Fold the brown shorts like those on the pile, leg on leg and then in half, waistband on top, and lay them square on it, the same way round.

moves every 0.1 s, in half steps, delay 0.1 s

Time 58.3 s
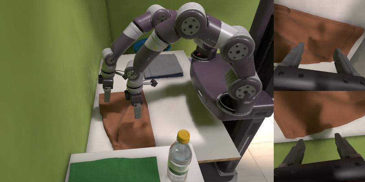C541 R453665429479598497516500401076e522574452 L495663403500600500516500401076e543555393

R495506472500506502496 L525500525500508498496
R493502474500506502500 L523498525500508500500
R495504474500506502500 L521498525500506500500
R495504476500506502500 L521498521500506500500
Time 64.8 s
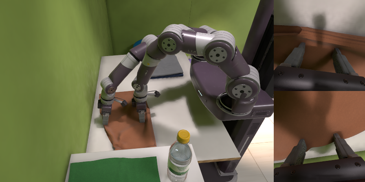C541 R449695418477597498507500400070e516602443 L500696421500600500507500400070e532577408

L508500502
L508500502
L508498502
L508498500
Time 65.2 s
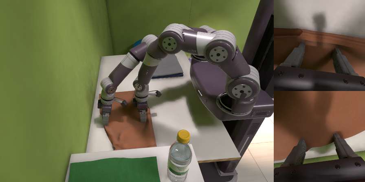C541 R449695418477597498507500400070e516602443 L501696421500600500507500400070e533577408

L508498500
hold
hold
L502500500
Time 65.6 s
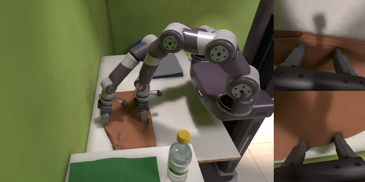C541 R449695418477597498507500400070e516602443 L502696422500600500507500400070e533577408

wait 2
R500502500 L502502500
L502504500
R500504502 L502504500
L502504500
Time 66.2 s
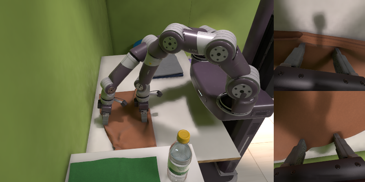C541 R449695418477597498507500400070e516602443 L502696422500600500507500400070e533577408

L502504500
R500504500500500500493 L502504500500500500493
hold
R500506500 L502506500
hold
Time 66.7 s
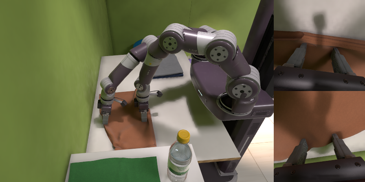C541 R449695418478597498507500400064e516603443 L502696422500600500507500400063e533577408

R502506502502500502496 L502504500500500500495
hold
R502506502500502500494 L502504500500500500495
hold
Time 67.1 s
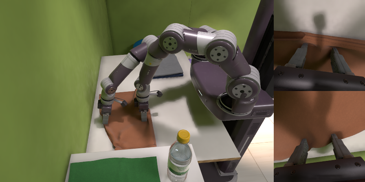C541 R449695418477597499507500400054e516602443 L502696422500600500507500400054e533577408

R502506502500500500495 L502504500500500500494
hold
R502506500502500500494 L502506498500500498495
hold
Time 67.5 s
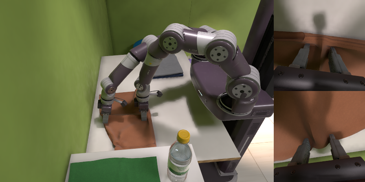C541 R449695418477597499507500400044e516603443 L502696422500600500507500400044e533577408

R500506502500500500495 L504504500500500500494
hold
R502506502500500500495 L502504500500500500495
hold
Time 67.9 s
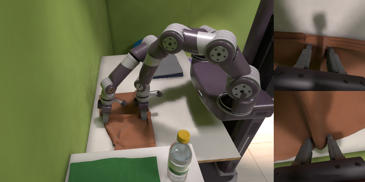C541 R449695418477597499507500400035e516603443 L502696422500600500506500400034e533577408

R502504500500500500494 L504506498500498500494
R502506500
R502506502500500500495 L504504500500500500495
hold
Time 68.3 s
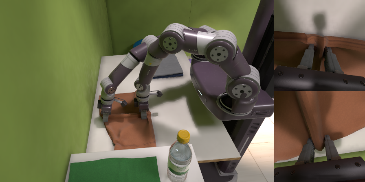C541 R449695418477597498507500400025e516603443 L502696422499600500507500400025e533577408

R502506500502500500494 L502506498500500498494
hold
R502506502500500500495 L504504500500500500494
hold
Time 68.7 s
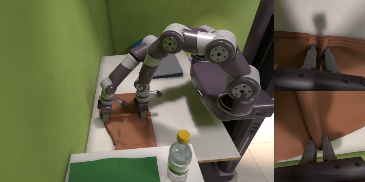C541 R449695418477597499507500400016e516603443 L502696422500600500507500400015e533577408

R502506502500500500493 L504506500500500500495
hold
L504504500500500498494
hold
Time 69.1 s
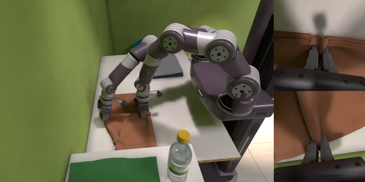C541 R449695418477597499507500400012e516603443 L502696422500600500507500400010e533577408

hold
R502506500500500500490
hold
R502506500500500500497 L504506498500500500504
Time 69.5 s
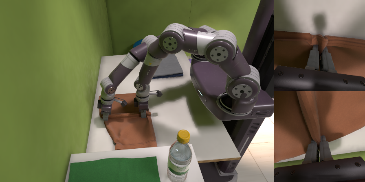C541 R449695418477597499507500400009e516603443 L502696422500600500507500400010e533577408

R502506500500500500495 L504506498500500500490
R500506500500500500495
L504504500
hold
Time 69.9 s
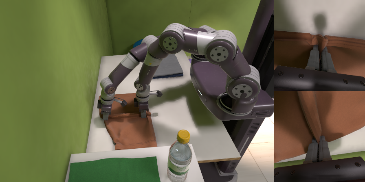C541 R449695418478597499507500400007e516603443 L502696422500600500507500400009e533577408

hold
hold
L504506500
hold
hold
R502504500
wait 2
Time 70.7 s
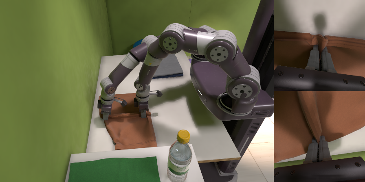C541 R449695418478597499507500400007e516603443 L502696422500600500507500400009e533577408

L504504500
R500496500e500498500 L504496500e498496502
R500480500e500482500 L502480500e498482502
R500462500e500466500 L502462500e500466500
R502448500e500454500 L504450500e502454500
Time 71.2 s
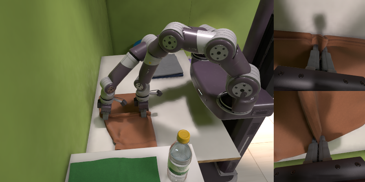C541 R449692418478598499507500400007e516598443 L502693422500600500507500400009e533572408

R502446500e500454500 L504448500e500454500
R502450500e500460500 L502452500e500458500
R500462500e500468500 L502462500e498466500
R500464500e498470500 L502464500e498466502
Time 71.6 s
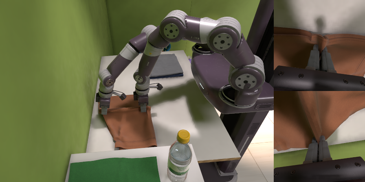C541 R449681418478597499507500400007e516588443 L502682422500600500507500400009e534563408

R502466500e500470500 L502468500e496468502
R502476500e500480500 L504478500e494478504
hold
hold
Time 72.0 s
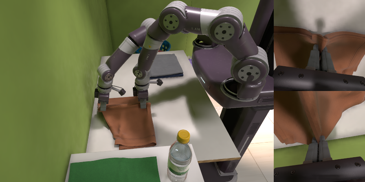C541 R449675418478597499507500400007e516583443 L502677422500600500507500400009e533557408

hold
hold
hold
hold
R502494500e500498500 L502494500e500498500
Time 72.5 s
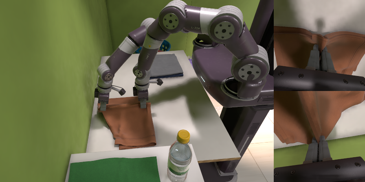C541 R449676418478597499507500400007e516583443 L502677422500600500507500400009e533557408

R502484500e500490500 L502484500e500488500
R502474500e500480500 L502472500e500476500
R502462500e500470500 L502464500e500468500
R502454500e500462500 L504456500e502460500
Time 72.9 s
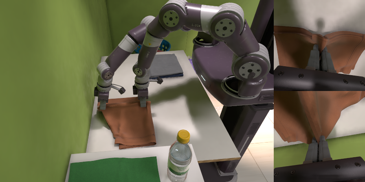C541 R449672418478597499507500400007e516578443 L502673422500600500507500400009e533552408

R502452500e500458500 L504452500e502456500
R502454500e500460500 L504454500e500458500
R502456500e500464500 L502458500e498462500
R500460502e500468500 L502462500e498466502
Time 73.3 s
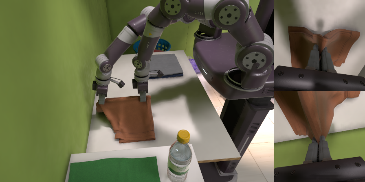C541 R449662418478597499507500400007e516568443 L502663422500600500507500400009e534543408

R502460502e500468500 L502460500e500464500
R502464500e500470500 L504464500e500468500
R502464500e498470500 L504464500e500468500
R502464500e500470500 L502464500e498468502
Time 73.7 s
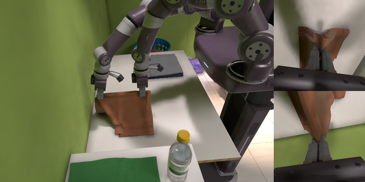C541 R449654418478597499507500400007e516560443 L502655422500600500507500400009e534535408

R502462500e500470500 L502464500e498466502
R502464500e500470500 L504464500e500466500
R502464500e500470500 L504462500e500466500
R502464500e500470500 L502462500e498468500
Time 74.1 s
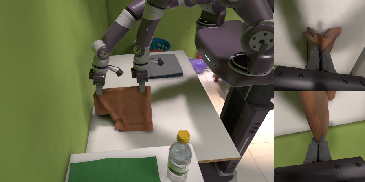C541 R449646418478597499507500400007e516552443 L502647422500600500507500400009e534527408

R502464500e500470500 L502464500e498468502
R502464502e500468500 L504464500e498468502
R502462500e500468500 L504462500e498466502
R502460500e500468500 L502462500e500466500
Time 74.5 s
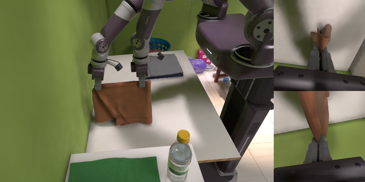C541 R449638418478597499507500400007e516545443 L502639422500600500507500400009e533519408

R502462500e500470500 L502464500e500470500
R502468500e500474500 L504468500e498472502
R502466500e500472500 L504466500e498470502
R502466500e500472500 L502468500e498470502
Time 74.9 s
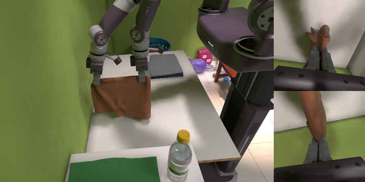C541 R449631418478597499507500400007e516537443 L502632422500600500507500400009e533512408

R502474502e498480500 L502476500e494476504
R502488502 L504486500
hold
L504498500
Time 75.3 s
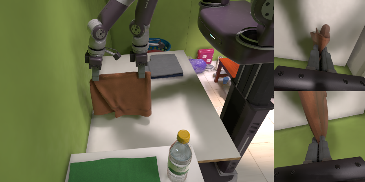C541 R449627418478597499507500400007e516535443 L502628422500600500507500400009e533509408

hold
hold
hold
B499497499
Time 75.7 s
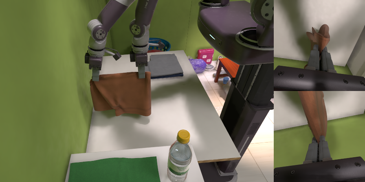C541 R449627418478597499507500400007e516534443 L502628422500600500507500400009e533509408

R502496500 B494491495
B489482490
B483472486
L507494512 B478464482
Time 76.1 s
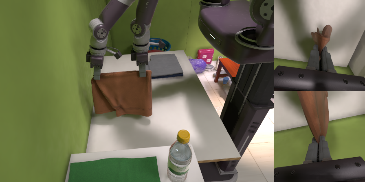C541 R451627426478598500505501400007e520534454 L505629428500600501505501400009e537509418

B474458478
B470452475
B467448473
B466446472
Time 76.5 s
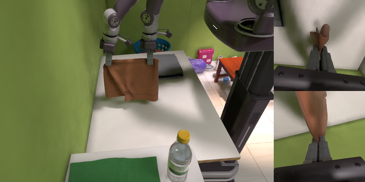C541 R463627458478598501498500400007e534534481 L516628457500600500498500400009e548509445

B465445472
B466446472
B467448473
B470452475
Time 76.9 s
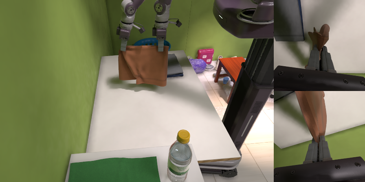C541 R480627495478597502489500401007e553534512 L533628490500600500489500401009e563509474

B473457477
L500498494500500500500 B477463481
B482471485
B488479489
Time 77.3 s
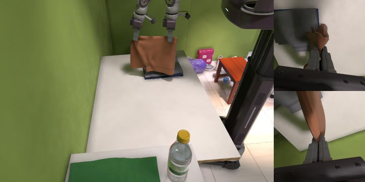C541 R495627523478597504483500401007e567535532 L548628513500600500483500401008e575509494

B493489494
hold
hold
hold
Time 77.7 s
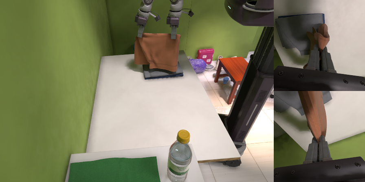C541 R499627528478597504481500402007e570535535 L551628518500600500481500402008e577509497

hold
hold
hold
hold
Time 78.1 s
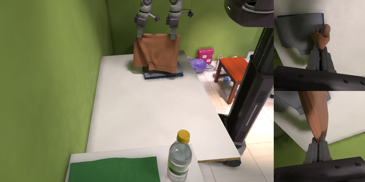C541 R499627528478597504481500402007e570534535 L551628518500600500481500402008e577509497

hold
hold
R502498498
hold
